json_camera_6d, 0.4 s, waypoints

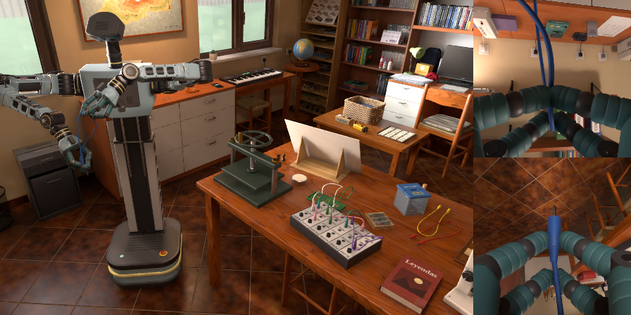R -600 35 1365, 55 83 7, 62 -46 63, 5, tips 19 -9 131, 19 12 131, -19 5 130, -19 -5 130. L -520 -143 1203, -55 75 -36, 78 30 -55, 0, tips 19 4 109, 19 -7 109, -19 -6 129, -19 7 129. Base. Camera 1730, 0 -88 -47
{"right": {"position": [-0.600, 0.035, 1.365], "rotation": [-0.554, 0.303, 0.775, 0.625, -0.463, 0.628], "gripper": 0.005, "thumb": [0.019, -0.009, 0.131], "index": [0.019, 0.012, 0.131], "middle": [-0.019, 0.005, 0.130], "ring": [-0.019, -0.005, 0.130]}, "left": {"position": [-0.520, -0.143, 1.203], "rotation": [0.309, 0.583, 0.752, 0.777, 0.302, -0.553], "gripper": 0.000, "thumb": [0.019, 0.004, 0.109], "index": [0.019, -0.007, 0.109], "middle": [-0.019, -0.006, 0.129], "ring": [-0.019, 0.007, 0.129]}, "base": [0.000, 0.000, 0.000]}

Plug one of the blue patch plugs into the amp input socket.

{"right": {"position": [-0.600, 0.035, 1.365], "rotation": [-0.554, 0.303, 0.775, 0.625, -0.464, 0.628], "gripper": 0.000, "thumb": [0.019, 0.006, 0.124], "index": [0.019, -0.013, 0.117], "middle": [-0.019, -0.015, 0.118], "ring": [-0.019, 0.015, 0.118]}, "left": {"position": [-0.520, -0.143, 1.203], "rotation": [0.308, 0.583, 0.752, 0.777, 0.302, -0.553], "gripper": 0.000, "thumb": [0.019, -0.010, 0.097], "index": [0.019, 0.014, 0.087], "middle": [-0.019, -0.003, 0.128], "ring": [-0.019, 0.003, 0.128]}, "base": [0.009, -0.003, 0.019]}
